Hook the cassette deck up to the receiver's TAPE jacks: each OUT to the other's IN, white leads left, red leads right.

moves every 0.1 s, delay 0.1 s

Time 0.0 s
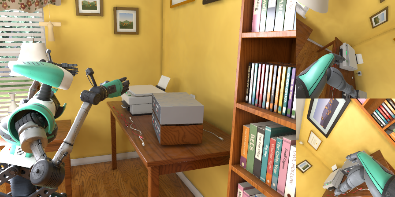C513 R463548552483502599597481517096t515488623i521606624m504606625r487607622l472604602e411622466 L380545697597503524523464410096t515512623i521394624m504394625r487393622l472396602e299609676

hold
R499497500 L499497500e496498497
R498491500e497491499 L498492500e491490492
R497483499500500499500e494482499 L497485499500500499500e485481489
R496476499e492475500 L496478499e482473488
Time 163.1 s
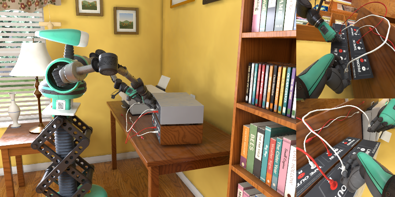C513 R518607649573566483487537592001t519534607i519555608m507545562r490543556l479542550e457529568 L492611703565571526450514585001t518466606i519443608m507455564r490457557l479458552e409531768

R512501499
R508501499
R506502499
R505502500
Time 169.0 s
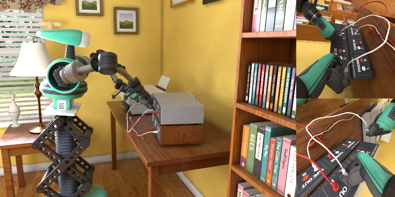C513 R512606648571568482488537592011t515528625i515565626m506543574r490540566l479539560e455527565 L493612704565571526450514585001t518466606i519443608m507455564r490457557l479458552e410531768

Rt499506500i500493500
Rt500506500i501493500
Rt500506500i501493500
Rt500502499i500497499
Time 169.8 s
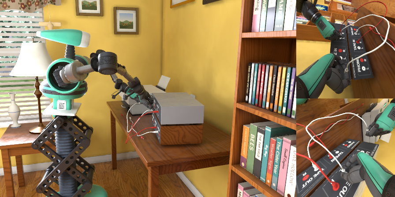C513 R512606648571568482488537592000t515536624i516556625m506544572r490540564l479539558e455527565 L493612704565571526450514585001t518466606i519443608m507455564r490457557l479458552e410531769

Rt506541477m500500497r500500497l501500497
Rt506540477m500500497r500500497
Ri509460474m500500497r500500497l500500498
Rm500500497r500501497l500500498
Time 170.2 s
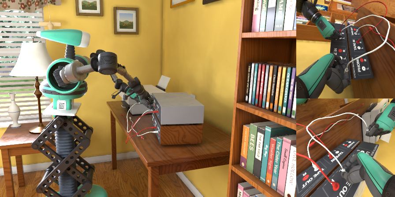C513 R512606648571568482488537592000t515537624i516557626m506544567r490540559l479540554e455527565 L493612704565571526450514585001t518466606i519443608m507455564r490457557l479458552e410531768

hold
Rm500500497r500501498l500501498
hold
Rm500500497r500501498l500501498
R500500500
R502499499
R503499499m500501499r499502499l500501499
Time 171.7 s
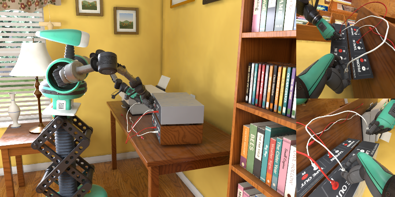C513 R514606648571568482487537592000t517538624i516557626m507545563r490543556l478542551e456527566 L492612704565571526450514585001t518466606i519443608m507455564r490457557l479458552e410531768

R506500499
R503501500
R500500500
R499500501
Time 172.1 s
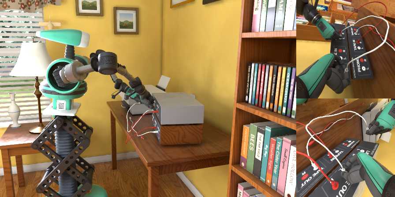C513 R514606648571568482488537592000t516538624i516557626m507545563r490543556l478542551e456527565 L493612704565571526450514585001t518466606i519443608m507455564r490457557l479458552e410531768

hold
hold
hold
Rt504536481i508460476
Rt502527488i504477490m500500501
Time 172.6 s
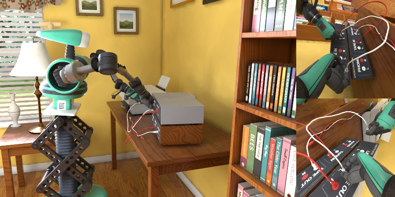C513 R514606648571568482488537592000t515537624i516558626m507545564r490543556l478542551e456527566 L493612704565571526450514585001t518466606i519443608m507455564r490457557l479458552e410531768

Rt500505499i501500500m500500502r500499502l500500501
Rt499472504i499524503m500499507r501497503l501498502
Rt497454499i498543499m500499509r501497506l501498505
Rt501461499i499535499m500499504r500499505l501498507
Rt502477496i500525495m500500505r500500504
Rt502489497r500500502l500500504
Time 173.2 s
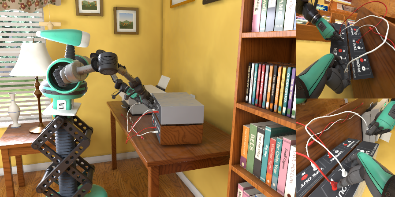C513 R514606649571568482488537592060t514496625i515597626m507544571r490540562l479539557e456527566 L493612704565571526450514585001t518466606i519443608m507455564r490457557l479458552e410531769

Ri500506498r500500502
Rr500500502
Rr500500502
Rr500500502 L500500503
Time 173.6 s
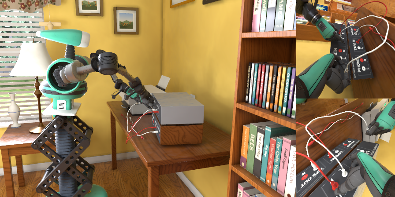C513 R514606648571568482488537592072t515488623i515606624m507544574r490540565l478539560e456527566 L493612704565571526450514585001t518466606i519443608m507455564r490457557l479458552e410531768

L500499507500499500500
L500499512
L500499517500498500500
L499499522499498499500
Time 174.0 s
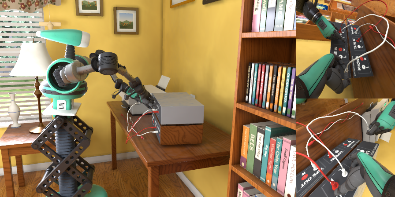C513 R514606648571568482488537592072t516487623i515606624m507544574r490540566l479539560e456527566 L493612707565571527449514585001t518466606i519443608m507455564r490457557l479458552e406531770

L499498526499497499500
L497499530499497499500e474505510
L496499533499496499500
L494500535499496499500
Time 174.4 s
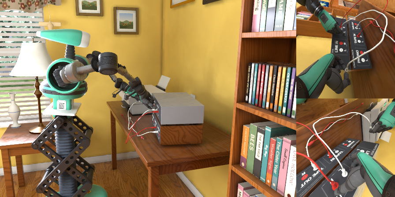C513 R514606648571568482488537592072t516487623i515606624m507544574r490540566l479539560e456527566 L492611720564571529445516582001t518466606i519443608m507455564r490457557l479458552e395534775

L493501534499497499500
L492502529499497498500
L492503523e473516504
Re499498501 L493503517499498499500e479513502
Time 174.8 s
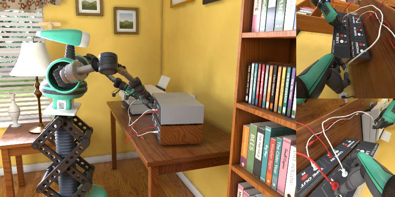C513 R514606648571568482488537592072t516487623i515606624m507544574r490540566l479539560e456527566 L489613732565570530442519580001t518466606i519443608m507455564r490457557l479458552e382542778

Re499498501 L495502512e484510501
L495504507
L497502506500499499500
L497502505
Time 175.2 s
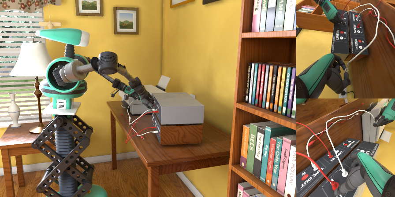C513 R514606648571568482488537592072t516487623i515606624m507544574r490540566l479539560e456527566 L487614736565570531441520579001t518466606i519443608m507455564r490457557l479458552e376546778

Re499500500 L496503505499499499500e502488500
L495504506e503485499
Re499499500 L495506504499500499500e498496500
L495506502
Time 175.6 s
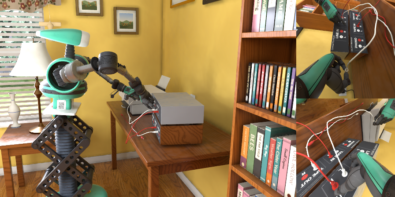C513 R514606648571568482488537592072t516487623i515606624m507544574r490540566l479539560e455526566 L485615738566569530441522578001t518466606i519443608m507455564r490457557l479458552e376543778

L495509499499501499500
L497510496498501498500
L499509493
L500509490499501499500
